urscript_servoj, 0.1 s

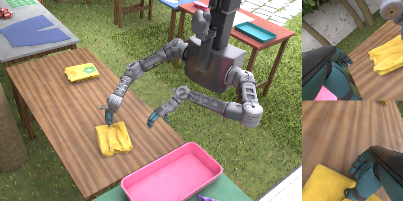R joints 59 30 -59 71 44 -110 151, 619 -285 38, 23 18 -96, -47 -84 -27, 35, tips 15 22 124, 21 73 125, 4 72 125, -12 73 121. L joints 95 41 -93 119 51 -66 69, 532 41 221, 16 -5 -99, -93 33 -17, 96, tips 15 10 124, 21 -104 124, 4 -105 125, -13 -105 121. Torso joints 292. Base. Camera 1448 777 1335, -58 -51 -63, -69 72 6
servoj([1.0225, 0.5243, -1.0230, 1.2306, 0.7755, -1.9119, 2.6371]) # right
rq_move(161) # right
set_thumb([0.015, 0.022, 0.124]) # right
set_index([0.021, 0.073, 0.125]) # right
set_middle([0.004, 0.072, 0.125]) # right
set_ring([-0.012, 0.073, 0.121]) # right
servoj([1.6567, 0.7127, -1.6302, 2.0738, 0.8828, -1.1562, 1.1956]) # left
rq_move(0) # left
set_thumb([0.015, 0.010, 0.124]) # left
set_index([0.021, -0.104, 0.124]) # left
set_middle([0.004, -0.105, 0.125]) # left
set_ring([-0.013, -0.105, 0.121]) # left
set_torso([0.292])
set_base([0.000, 0.000, 0.0000])

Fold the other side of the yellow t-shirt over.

servoj([1.0123, 0.5198, -1.0259, 1.2200, 0.7683, -1.8961, 2.6367]) # right
rq_move(160) # right
set_ring([-0.013, -0.104, 0.121]) # left
set_base([0.000, 0.000, 0.0004])
